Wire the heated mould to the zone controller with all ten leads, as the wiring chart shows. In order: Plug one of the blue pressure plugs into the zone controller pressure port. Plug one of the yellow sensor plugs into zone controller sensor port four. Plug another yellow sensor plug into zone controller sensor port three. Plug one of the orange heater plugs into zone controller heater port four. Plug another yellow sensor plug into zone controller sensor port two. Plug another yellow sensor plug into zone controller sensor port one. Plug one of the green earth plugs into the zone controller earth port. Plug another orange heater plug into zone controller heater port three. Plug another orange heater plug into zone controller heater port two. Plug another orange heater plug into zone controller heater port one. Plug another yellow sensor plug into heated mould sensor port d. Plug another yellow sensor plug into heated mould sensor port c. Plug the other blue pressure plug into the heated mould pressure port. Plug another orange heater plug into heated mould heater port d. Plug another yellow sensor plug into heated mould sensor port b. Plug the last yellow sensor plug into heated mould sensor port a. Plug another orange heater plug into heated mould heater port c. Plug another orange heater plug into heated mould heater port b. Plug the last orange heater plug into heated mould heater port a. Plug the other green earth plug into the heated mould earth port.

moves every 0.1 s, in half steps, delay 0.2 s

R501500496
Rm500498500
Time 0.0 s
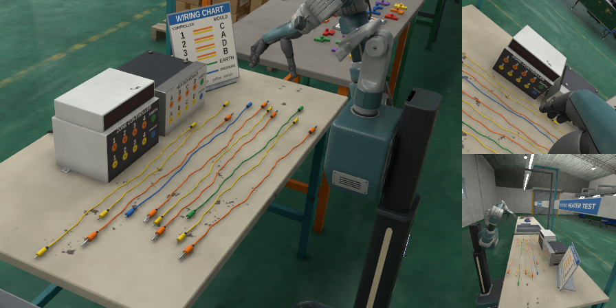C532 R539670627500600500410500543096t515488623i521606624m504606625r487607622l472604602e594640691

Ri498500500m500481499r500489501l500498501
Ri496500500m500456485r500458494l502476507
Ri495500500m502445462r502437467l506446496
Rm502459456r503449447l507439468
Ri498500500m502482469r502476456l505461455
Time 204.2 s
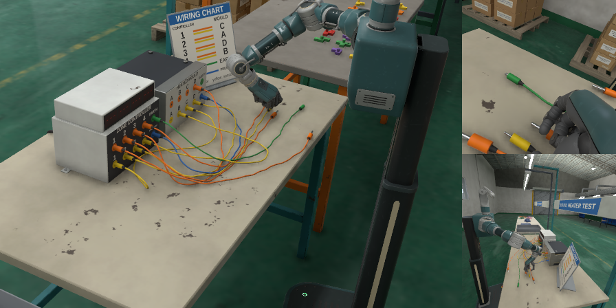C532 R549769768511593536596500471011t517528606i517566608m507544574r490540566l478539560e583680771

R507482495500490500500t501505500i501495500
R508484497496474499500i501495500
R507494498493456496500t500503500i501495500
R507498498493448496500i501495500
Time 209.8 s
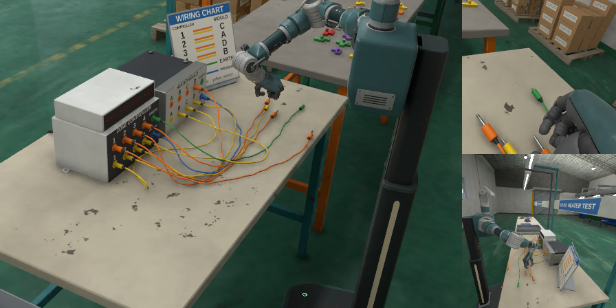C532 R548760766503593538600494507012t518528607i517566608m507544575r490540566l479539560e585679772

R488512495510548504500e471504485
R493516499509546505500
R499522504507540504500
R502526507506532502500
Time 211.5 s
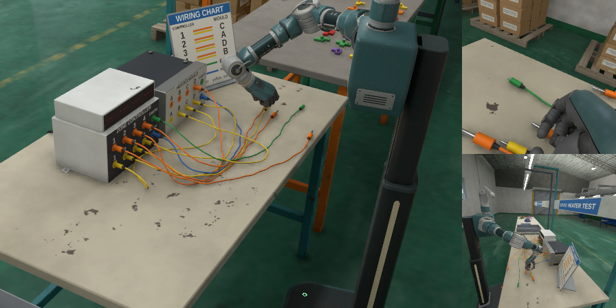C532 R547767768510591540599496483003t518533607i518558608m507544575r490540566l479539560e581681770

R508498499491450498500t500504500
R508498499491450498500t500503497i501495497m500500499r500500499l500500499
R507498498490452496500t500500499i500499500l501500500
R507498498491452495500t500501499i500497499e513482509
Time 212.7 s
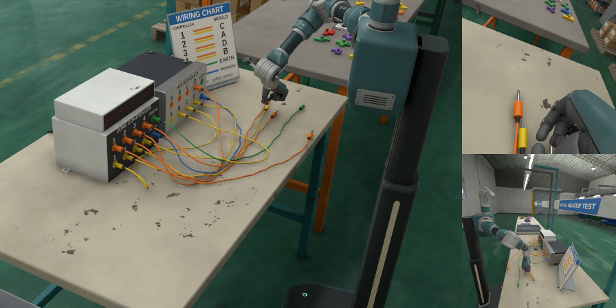C532 R550767768484598515556497583000t518537606i519556608m506544574r490540566l479539560e597673777

R506500500493462499500
R508506499496478499500
R511512499500492500500
R508518499500498500500
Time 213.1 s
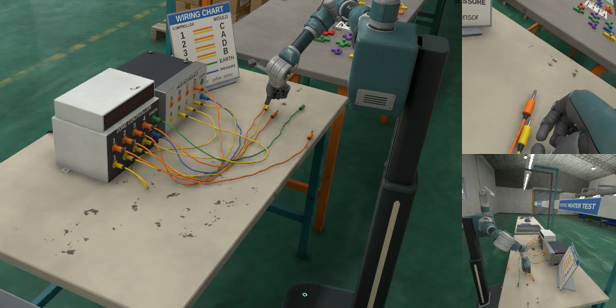C532 R551768768483598505532501595000t518537606i519556608m506544574r490540566l479539560e606672779

R504518498
R503520497
R503520500
R505518507
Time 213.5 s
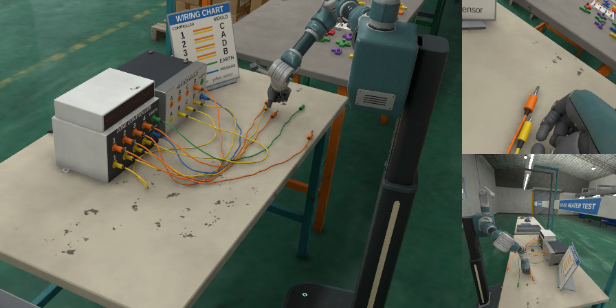C532 R552772769483599505531501595000t518537606i519556608m506544574r490540566l479539560e605674779

R506516511
R506514514
R506512514
R508508512
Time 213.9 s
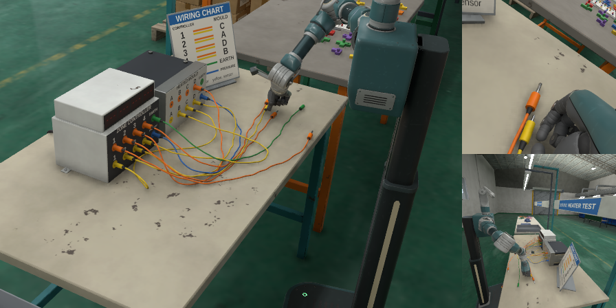C532 R553776771483598505531501595000t518537606i519556608m506544574r490540566l479539560e605675779

R505506510
R496504504
R487500502
R477498501
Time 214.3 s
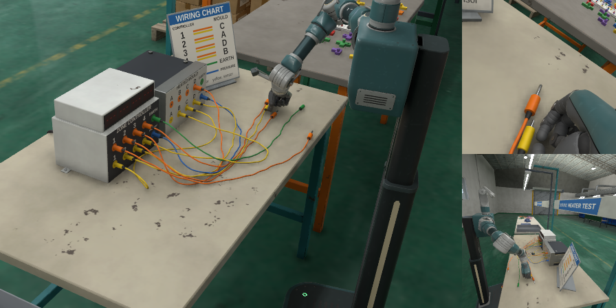C532 R553778774483598505531501595000t518537606i519556608m506544574r490540566l479539560e605675779

R473498503
R477498501
R483496501
R494486498
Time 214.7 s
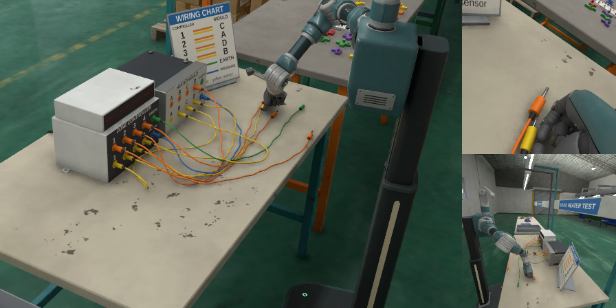C532 R548778775483598505531501595000t518537606i519556608m506544574r490540566l479539560e602676778

R507470495
R526454491
R539448486
R529464488
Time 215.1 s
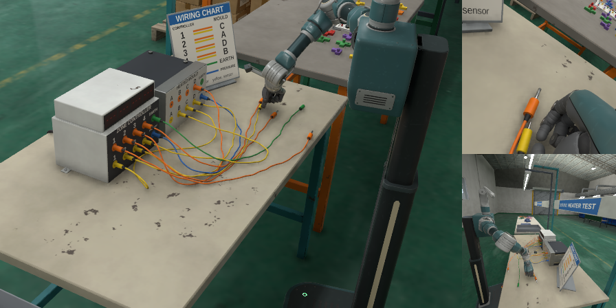C532 R549772774483598505531501595000t518537606i519556608m506544574r490540566l479539560e606674779

hold
hold
hold
hold
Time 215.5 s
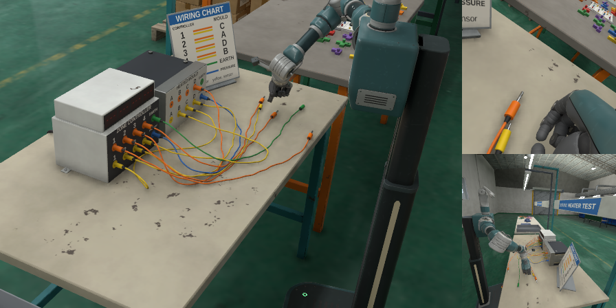C532 R553768773483598505531501595000t518537606i519556608m506544574r490540566l479539560e610672780

hold
hold
R503498497
hold
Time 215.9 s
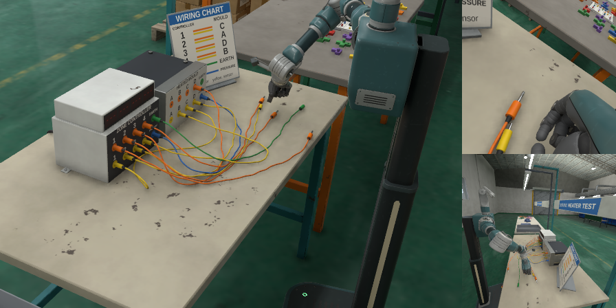C532 R553768773483598505531501595000t518537606i519556608m506544574r490540566l479539560e610672780

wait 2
R501482499t500495500i499506500
R501466499501504501500t500491500i499509500
R500460494504518501500
R497464492507536504500e474492499
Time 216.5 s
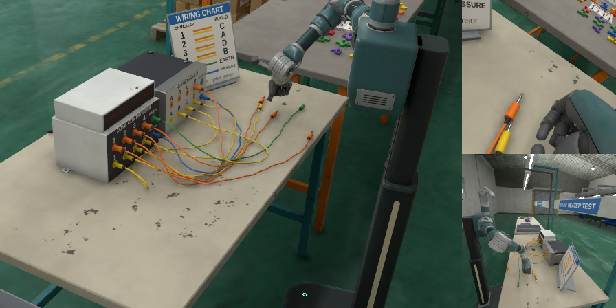C532 R553764773483598505532501595004t518533606i518561608m506544574r490540566l479539560e612671780

R491474489510546504500e453494496
R487486488512550505500
R484496485512552505500
R483502483512552505500
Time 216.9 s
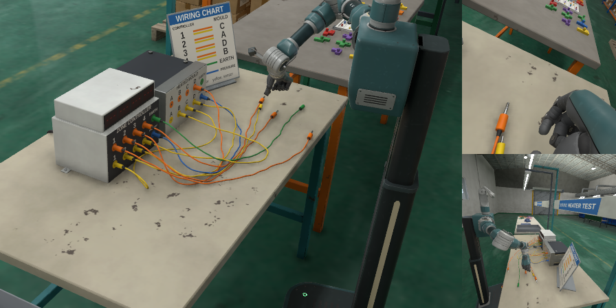C532 R551759772483597517560497580011t518528606i518565608m506544574r490540566l479539560e603671779

R483504483512552505500
R482504484510552506500
R482504484510552506500
R482504484510552506500
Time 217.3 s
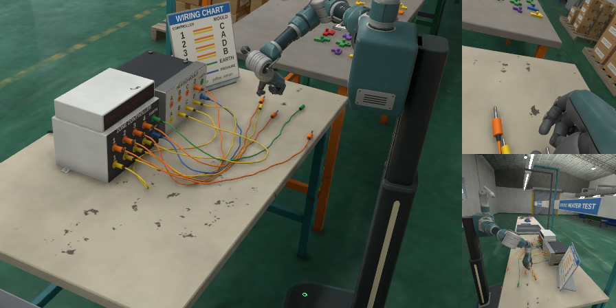C532 R547759769488595530586495550011t518528606i518565608m506544574r490540566l479539560e591675775

R482506484512552505500
R481508486512550505500
R487512491509550505500
R491518498509550505500
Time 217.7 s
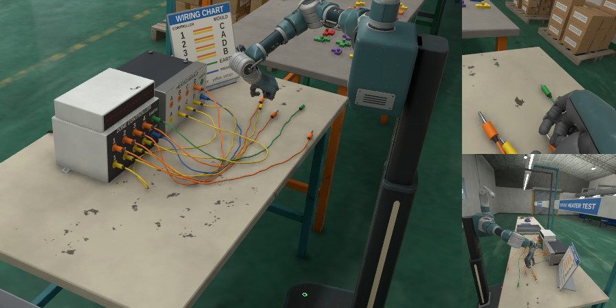C532 R543761766499592540599496513011t518528606i518565608m506544574r490540566l479539560e582679770

R497524503509544505500e482514487
R498526506507534504500
R502526510504518504500
R503524508
